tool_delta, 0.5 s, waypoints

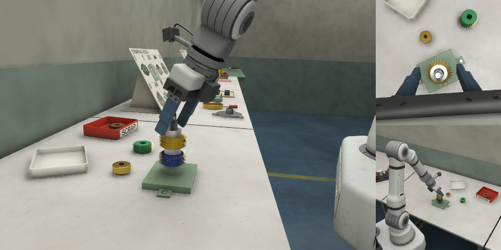R -24 137 534, -38 90 21, 48 0 88, 65. Camera 254, 1 25 97, 100 -4 0

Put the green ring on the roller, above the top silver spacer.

R547518467498500504500
